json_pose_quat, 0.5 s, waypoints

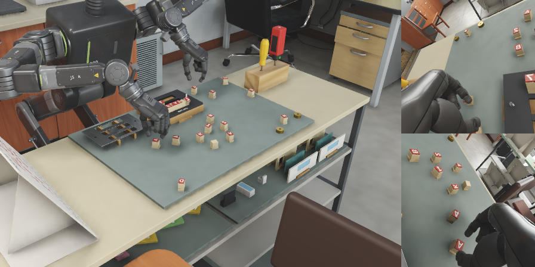R 582 -133 61, 0 1 -100, 83 56 1, 15, tips 15 26 124, 15 68 125, 7 44 74, -10 40 66, -22 39 59. L 424 185 96, 1 0 -100, -86 -51 -1, 14, tips 15 -26 125, 15 -68 125, 6 -43 73, -10 -40 65, -21 -39 59. Base. Camera 1498 -897 793, -59 62 -52, 70 71 4
{"right": {"position": [0.582, -0.133, 0.061], "rotation": [0.000, 0.467, 0.884, 0.004], "gripper": 0.015, "thumb": [0.015, 0.026, 0.124], "index": [0.015, 0.068, 0.125], "middle": [0.007, 0.044, 0.074], "ring": [-0.010, 0.040, 0.066], "little": [-0.022, 0.039, 0.059]}, "left": {"position": [0.424, 0.185, 0.096], "rotation": [0.001, -0.868, 0.497, -0.005], "gripper": 0.014, "thumb": [0.015, -0.026, 0.125], "index": [0.015, -0.068, 0.125], "middle": [0.006, -0.043, 0.073], "ring": [-0.010, -0.040, 0.065], "little": [-0.021, -0.039, 0.059]}, "base": [0.000, 0.000, 0.000]}

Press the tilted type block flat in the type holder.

{"right": {"position": [0.582, -0.132, 0.061], "rotation": [0.000, 0.467, 0.884, 0.003], "thumb": [0.016, 0.025, 0.124], "middle": [0.006, 0.044, 0.073], "little": [-0.021, 0.040, 0.059]}, "left": {"position": [0.407, 0.369, 0.063], "rotation": [0.002, -0.968, 0.252, -0.001], "index": [0.015, -0.067, 0.125], "middle": [0.006, -0.044, 0.075], "ring": [-0.010, -0.040, 0.066], "little": [-0.022, -0.039, 0.059]}}
